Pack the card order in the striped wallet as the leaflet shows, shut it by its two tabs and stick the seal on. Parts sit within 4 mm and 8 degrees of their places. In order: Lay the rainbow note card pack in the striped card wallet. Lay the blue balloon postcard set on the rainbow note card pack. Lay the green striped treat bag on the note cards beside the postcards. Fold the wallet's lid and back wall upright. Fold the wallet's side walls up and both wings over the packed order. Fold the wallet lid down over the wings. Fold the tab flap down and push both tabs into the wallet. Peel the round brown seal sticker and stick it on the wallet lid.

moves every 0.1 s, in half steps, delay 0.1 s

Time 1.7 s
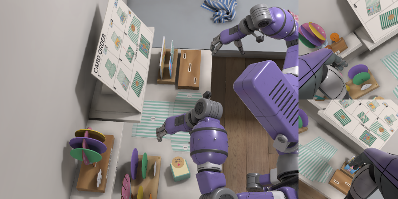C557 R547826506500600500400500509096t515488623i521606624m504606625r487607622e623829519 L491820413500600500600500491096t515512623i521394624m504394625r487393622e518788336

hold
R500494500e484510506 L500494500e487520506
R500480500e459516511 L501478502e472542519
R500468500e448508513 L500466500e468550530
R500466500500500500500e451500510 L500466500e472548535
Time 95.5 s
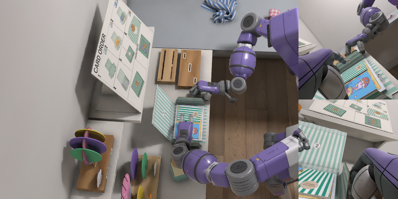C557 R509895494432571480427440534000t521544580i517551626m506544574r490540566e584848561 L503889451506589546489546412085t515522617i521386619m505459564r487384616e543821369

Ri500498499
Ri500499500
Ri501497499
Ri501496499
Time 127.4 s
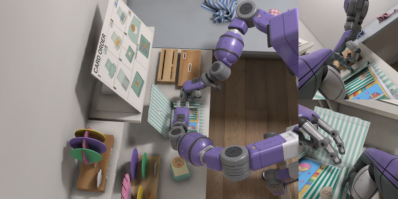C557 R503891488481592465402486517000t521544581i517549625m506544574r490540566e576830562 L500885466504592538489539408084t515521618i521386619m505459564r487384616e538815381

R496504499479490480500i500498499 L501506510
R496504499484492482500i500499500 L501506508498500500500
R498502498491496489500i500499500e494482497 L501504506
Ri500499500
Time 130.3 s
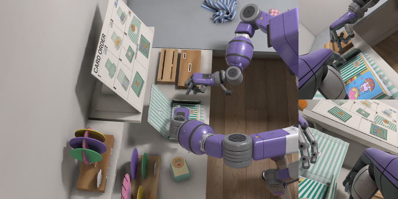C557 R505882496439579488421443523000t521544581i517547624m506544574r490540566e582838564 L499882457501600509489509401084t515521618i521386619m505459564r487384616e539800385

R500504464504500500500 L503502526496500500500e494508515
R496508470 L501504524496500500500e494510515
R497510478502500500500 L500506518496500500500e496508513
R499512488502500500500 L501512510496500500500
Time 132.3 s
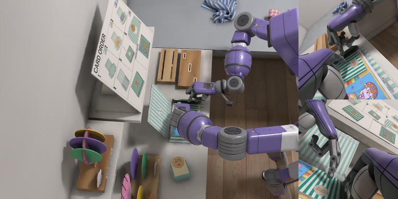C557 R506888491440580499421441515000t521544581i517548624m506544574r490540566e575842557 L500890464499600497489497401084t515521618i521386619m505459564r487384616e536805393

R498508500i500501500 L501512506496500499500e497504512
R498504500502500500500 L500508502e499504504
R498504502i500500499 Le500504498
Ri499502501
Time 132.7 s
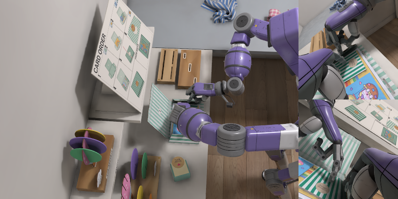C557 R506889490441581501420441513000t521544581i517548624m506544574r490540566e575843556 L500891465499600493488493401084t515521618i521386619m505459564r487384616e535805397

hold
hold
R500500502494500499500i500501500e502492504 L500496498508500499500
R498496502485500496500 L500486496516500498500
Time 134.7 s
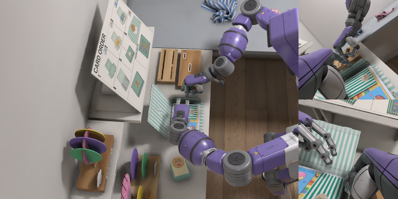C557 R504884492470589466405476521000t521544581i517548625m506544574r490540566e581830565 L500879463504594534489534407084t515521618i521386619m505459564r487384616e540817376

R499496524495496491500 L497492474510500499500
R501504526495496493500 L497500472510500499500
R501512522495496493500 L499510476510500499500
R499520512493496493500 L498516486508500499500
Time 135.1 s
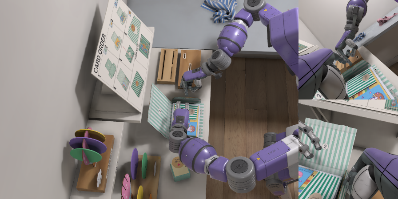C557 R504883497477590462403483519000t521544581i517548625m506544574r490540566e584827568 L499878458505591541489541409084t515521618i521386619m505459564r487384616e542819371

R498522502493496493500 L498520496
R497518492495496493500 L499516510502500500500
R498512482495496493500 L502512520
R495508476495496493500 L503510526498500500500
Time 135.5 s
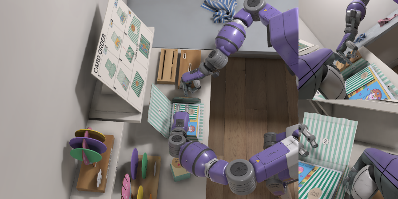C557 R504888495484589457402490516000t521544581i517548625m506544574r490540566e584827567 L499881459505590544489544411084t515521618i521386619m505459564r487384616e542824371

R495510476495496493500i500499500 L503512528496500500500
R495510476497496492500e476492485 L504514530494500501500
R497510478499496492500 L503516528492500501500
R496510480499496492500 L503514524492500501500
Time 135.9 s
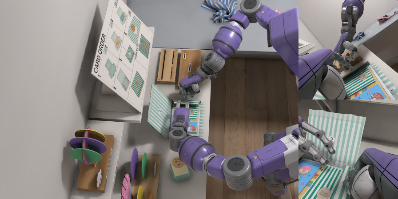C557 R503889491490588454401495514000t521544581i517547624m506544574r490540566e580827565 L500884465505591540489540409084t515521618i521386619m505459564r487384616e541824375

R496510484499496492500 L502512520
R499506490i500502501 L501506512498498500500
R500502496
hold
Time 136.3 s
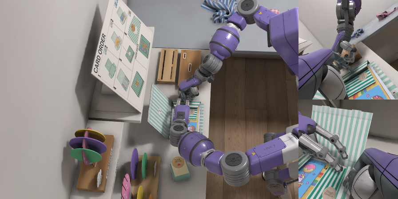C557 R503891488494589454401500512000t521544581i517547624m506544574r490540566e577826563 L500886468504593537490537408084t515521618i521386619m505459564r487384616e539823379

hold
Ri499502500
R498500500
R492500499
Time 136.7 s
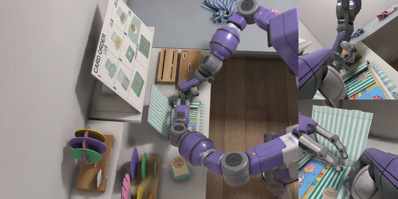C557 R503891488494588454401500512000t521544581i517548624m506544574r490540566e577826563 L500886468504593537490537408084t515521618i521386619m505459564r487384616e539823378

R482500500i499505502
R474500501i499506502 L502502500500500504500
R472500503i500499500 L506502499499500508500
R482500502i500497499 L514504500496500515500
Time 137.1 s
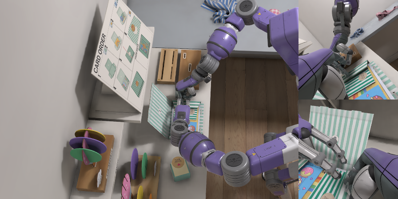C557 R499891488494588454401500512000t521544581i517552626m506544574r490540566e575826561 L500886468502593537489537408084t515521618i521386619m505459564r487384616e539823378

Ri500498499 L520506502493500521500
Ri500499500 L524508501491502527500
R500500500i500501500 L528508501492502531500
L528510501492500533500
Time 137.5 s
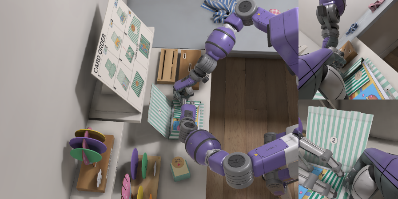C557 R497891488494588454401500512000t521544581i517546624m506544574r490540566e574826560 L504887468486594532482529406084t514521618i521386619m505459564r487384616e540819375

Ri500501500 L528510501492500533500
L528510501490500531500
L531510502490500531500
L531510502492500533500
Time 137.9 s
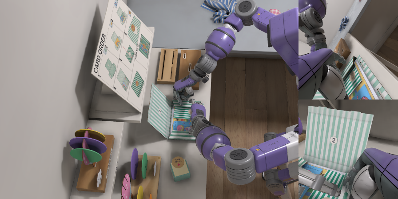C557 R497891488494588454401500512000t521544581i517547624m506544574r490540566e574826560 L510889467463590525477517404084t514521618i521386619m505459564r487384616e541809375

L528510501492502531500
L522512499485502528500e494446567
L516516500481500523500e494464565
L508518501476500515500e495478557
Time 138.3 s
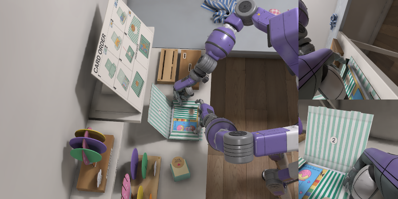C557 R497891488494588454401500512000t521544581i517547624m506544574r490540566e574826560 L515892467443580517473501404084t514521618i521386619m505459564r487384616e539795389

L502518502475500507500e496486549
Ri500499500 L500514502480500502500e498486536
Ri500498499 L500508502488500499500e499496524
L500506500e499498512
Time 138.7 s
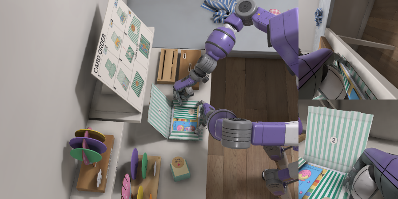C557 R497891488494588454401500512000t521544581i517547624m506544574r490540566e574826560 L515894467440580506473487405084t514521618i519385619m505459564r487384616e539793396

Le499500508
Li503502501
Ri500500501
R500498502
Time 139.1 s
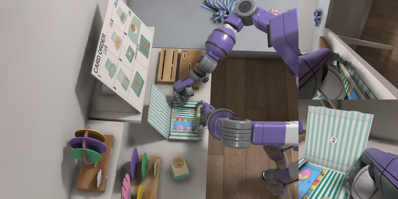C557 R497891488494589454401500512000t521544581i518545623m506544574r490540566e574826560 L515894467441580506473487405084t514521618i518385619m505459564r487384616e539792397

R499492510496500499500i500502501
R498484518494500499500
R494480531488502503500
R489482542483504508500e529492523
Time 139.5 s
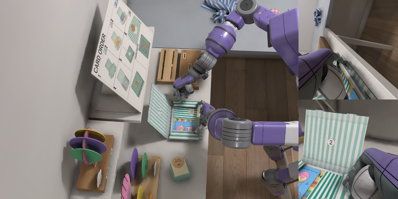C557 R497888492493586450401499512000t521544581i518547624m506544574r490540566e577824563 L515894467441580506473487405084t514521618i519385618m505459564r487384616e539792396

R479484557477506511500e533496524
R467482562471506514500
R456482550470502520500
R444480533471498524500
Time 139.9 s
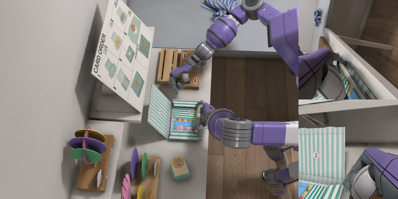C557 R491884502484575436402493516000t521544581i518547624m506544574r490540566e582824566 L515894467440580506473487405084t514521618i519385619m505459564r487384616e539792396

R436476520473496527500
R431472514475496529500
R431476513475496529500
R434476508477496527500
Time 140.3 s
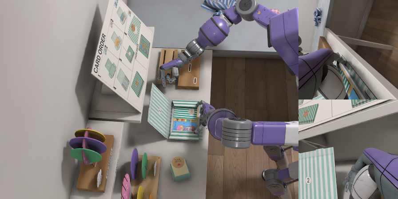C557 R475877506472555421405474516000t521544581i518547624m506544574r490540566e572822560 L515894467441580506473487405084t514521618i519385618m505459564r487384616e539792396

R444482491481496523500
R458486469486498518500
R478490450491500511500
R495490444499500504500
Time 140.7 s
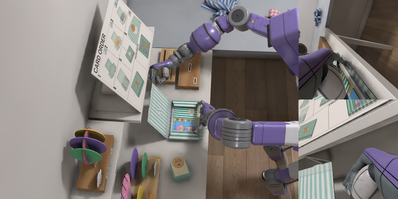C557 R466874502468542415408464517000t521544581i518547624m506544574r490540566e566827553 L515894467441580506473487405084t514521618i519385618m505459564r487384616e539792396

R517478456504496503500
R533464476507492507500
R543456491509490511500
R548458494513490510500
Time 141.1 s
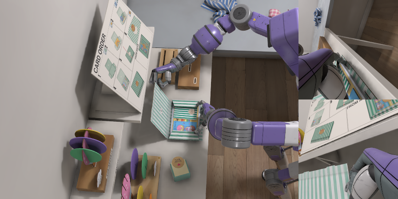C557 R471868494469544416409460512000t521544581i518547624m506544574r490540566e568827555 L515894467441580506473487405084t514521618i519385618m505459564r487384616e539792396

R554468493515488510500
R556480493515484510500
R560494493520482512500i499501500e527468523
R562502492522482511500
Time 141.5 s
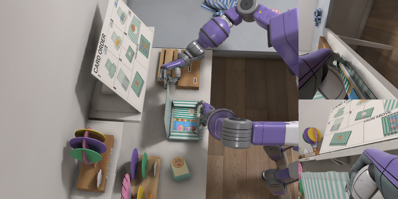C557 R483862493473551418413452498000t521544581i518548624m506544574r490540566e576823562 L515894467441580506473487405084t514521618i519385619m505459564r487384616e539792396

R559512491521482507500i500501501
R557520491521482506500i500502501 L500506500
R553526491523482503500
R549532492524484499500i500499500
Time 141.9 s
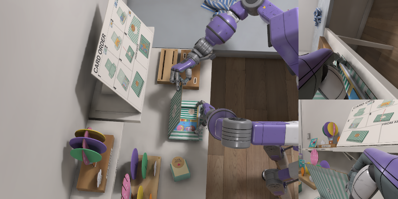C557 R496865491480563425417448479000t521544581i517551625m506544574r490540566e581818566 L515894467440580506473487405084t514521618i519385619m505459564r487384616e539792396

R545538492524486497500i500496499
R539542493522490495500i500495498
R530538494515494494500
R520528498511496495500
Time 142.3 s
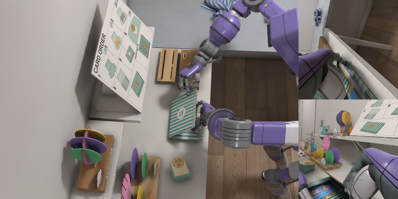C557 R506874490487575435419455464000t521544581i517546624m506544574r490540566e583814567 L515894467440580506473487405084t514521618i519385619m505459564r487383616e539792397

R510516499
Ri500499500
hold
Ri500501500
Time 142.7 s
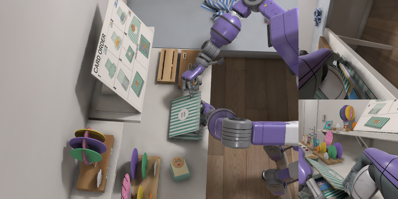C557 R508877490489577437418457461000t521543581i518546624m506544574r490540566e583814567 L515894467440580506473487405084t514521618i519385619m505459564r487383616e539792397

Ri500501500 Li502501501
R500504500502500500500 L502500500i501500500
R502508500504498500500i500499500 L506494499t500501500i500499500r500499500
R504508500i499500500 L514492500t501502500i500498499m500499501r500498499
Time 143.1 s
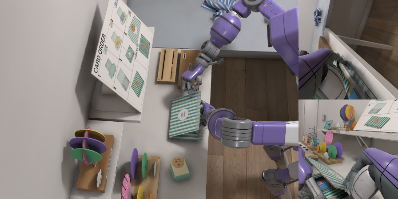C557 R508877490490578438418458461000t521544581i518547624m506544574r490540566e583814567 L516894467441580505473486405084t514521618i519385619m505459564r487383616e539792397

R504508500502500498500i500499500 L524492499t501503499i499497498r500497498
R504512500504502498500i500501500 L534496496t502506496i501494495m500496528r500494495e501500494
R504512498504502498500 L542498495t500510493i501490491m499480547r500491492e500506486
R504514498504502498500 L546500494t499510491i502489490m499458552r501493494e498512482
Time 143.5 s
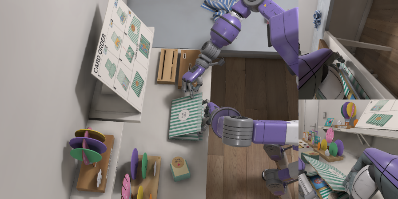C557 R509880489491580440418460460000t521543581i518545624m506544574r490540566e582814567 L523893466441580505473486405096t516528614i519378614m505457591r487377611e539791396

R504518500506502497500 L546498494t499507493m499449532r501492493e498514482
R504520500505502495500i499503501 L540494495t500504495i501496497m500452511e500512482
R504526500505502495500 L532494496m500466498r500497497e500510484
R502526500507504495500 L520486500t501500500i500501501m500474493r500501501e502504486
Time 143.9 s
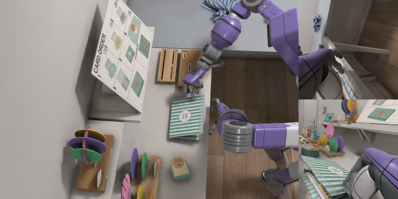C557 R510883489492582443416464460000t521543581i518546624m506544574r490540566e582815567 L531892465441580505473486405096t515536607i521370607m504401623r488370605e539793393

R500528498509504495500i499504501 L512484501t500498502i500503503m500484494r500503502e503496488
R500528498507504495500 L506482499t500497504i500504504m500488495r500504503e505492489
R498522498508502497500i499504501 L502484500t500496504i500504504r500504504e505492489
R500518500506502497500 L502490500t500496503i500505503r500504504e503496494
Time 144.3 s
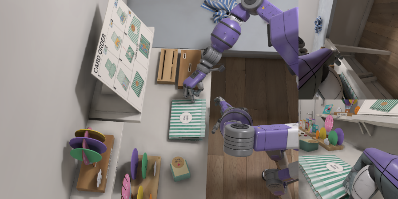C557 R510889489494585448414469460000t521543581i517546624m506544574r490540566e581817566 L533888465441580505473486405096t515534609i521373610m504379616r488373607e540792390

R498514500504502498500i499505502 L500496500t500496503i500504503r500503503
R498510500
R498508500i499505501
R500504500502500500500i499503501
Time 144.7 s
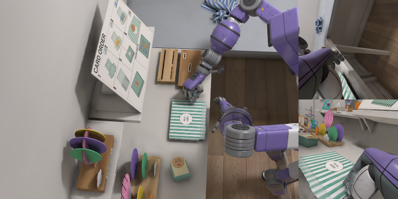C557 R510891489494586450413471460000t521544581i517548625m506544574r490540566e580818565 L533888465441580505473486405096t515529613i521378613m504377615r488376611e540791389

Ri499502501
hold
hold
L498496496502498498500
Ri499501500 L493494495503496492500e505502477
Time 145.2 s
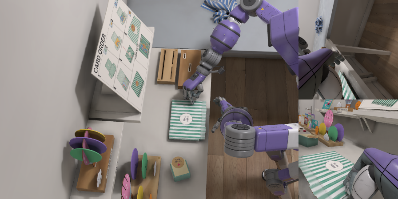C557 R510891489494587451413471460000t521544581i517549625m506544574r490540566e580818565 L533888465441580505473486405096t515529613i521378614m504377615r488376611e540792389

L486488488506492485500e511504458
Ri500501500 L482484482509488479500e516500448
Ri500499500 L481480478511486472500e520492449
Ri499500500 L477480479512486470500
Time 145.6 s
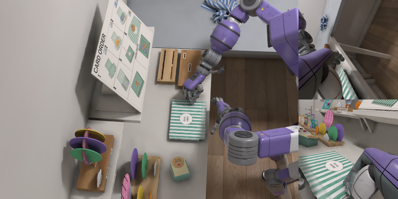C557 R510891489494587451413471460000t521544581i517549625m506544574r490540566e580818565 L531885462449586505478493403096t515529613i521378614m504377615r488376611e542792381

Ri500499500 L472482485513482472500
Ri500501500 L471488493509476477500
L466494504504470479500
L463500513500468484500
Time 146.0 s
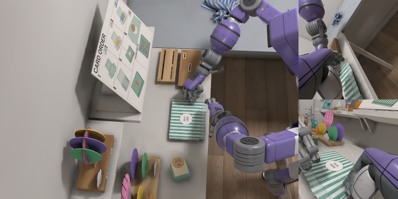C557 R510892489494587451413471460000t521544581i517548625m506544574r490540566e580819565 L526882459466594507491504400096t515529613i521378614m504377615r488376611e546789376

Ri499503501 L462504517498466486500
L462506517499466488500
L462504517501466488500e487514522
Ri499502500 L462504517501466488500e486520518
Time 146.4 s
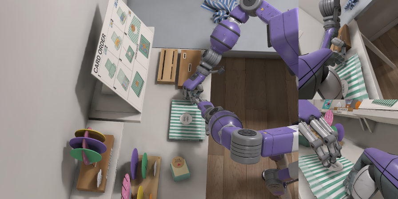C557 R510891489494587451413471460000t521544581i517548625m506544574r490540566e580818565 L519882462476597500517504401096t515529613i521378614m504377615r488376611e544788383

L462506517499466488500e486520520
Ri499501500 L462506517499466488500e486522520
Ri499503501 L462504517501468488500e488522518
L460504515501466488500e488526516
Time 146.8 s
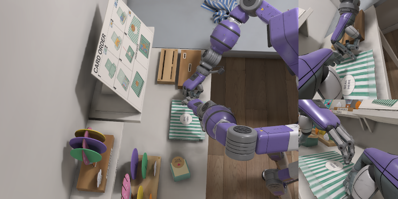C557 R510892489494587451413471460000t521544581i517547624m506544574r490540566e580818565 L511884466487599494542500409096t515529613i521378614m504377615r488376611e541792387

Ri499503501 L460504515499466488500e486532518
L460504515499466488500e486536518
L462506515499466488500e487536522
Ri499501500 L462506515499466488500
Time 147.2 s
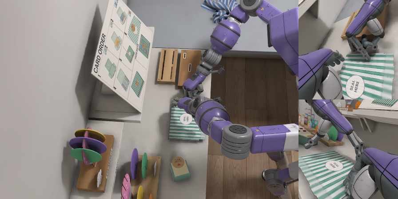C557 R510891489494587451413471460000t521544581i517548625m506544574r490540566e580818565 L503884469498600492563495422096t515529613i521378614m504377615r488376611e538798391

R500498500500498502500 L464508515501470488500
R504494500500492504500 L471516512501476490500
R508484497501484508500i499502501 L483530506500484496500
R512476497501478512500i499503501 L494542503500492498500
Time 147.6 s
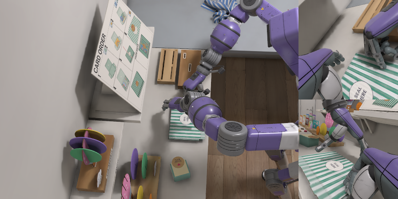C557 R510890489494587451415470456000t521544581i517550625m506544574r490540566e579815565 L495887472510599492579487440096t515529613i521378614m504377615r488376611e535805399

R517476494500474516500i499502501 L502536500
R521480491498470518500i500499500 L506524499
R523488487496470521500i501495499 L506512499e500500502
R524496485494472521500e505520505 Le502496504
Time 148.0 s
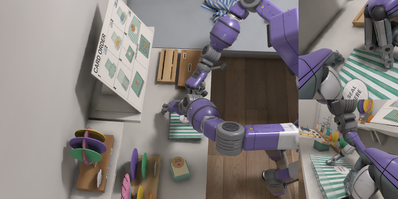C557 R514886488493586450428461442000t521544581i517552626m506544574r490540566e579812565 L495894472511599492580487441096t515529613i521378614m504377615r488376611e535808399

R526500483494472521500e507532507
R524502483494472521500e507528505
R524500483494470521500
R524500483495472521500
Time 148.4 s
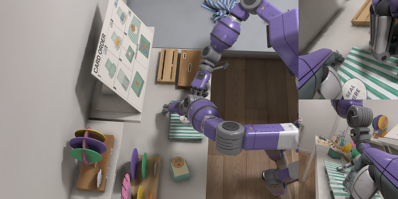C557 R519886484491583445449449431000t521544581i518546624m506544574r490540566e580817566 L496894472511599492580487441096t515529613i521378614m504377615r488376611e535807400

R524506483494474519500 Lt499500500
R519504488496478515500 Lt499500499
R511512493497486508500 Lt499501499
R505518495499494504500
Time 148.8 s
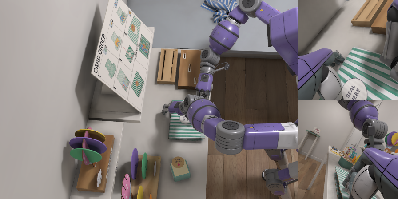C557 R524886481491579440472440425000t521544581i518546624m506544574r490540566e579821565 L496894472511599492580487441096t515530612i521378614m504377615r488376611e535807400

R502514498 Lt500501499
R500506500
hold
Lt500499501
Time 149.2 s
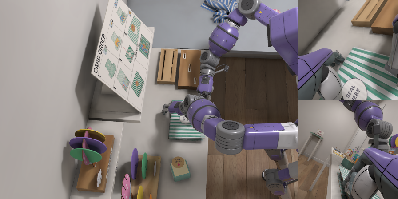C557 R524888480491579439474439425000t521544581i518546624m506544574r490540566e578822564 L496894472511599492580487441096t514531611i521378614m504377615r488376611e535807400

R500502500i499502501
R500510500 L502502500
R500518500i499502501 L504502500t500499501
R500522500 L504500500
R500524500 L504500500
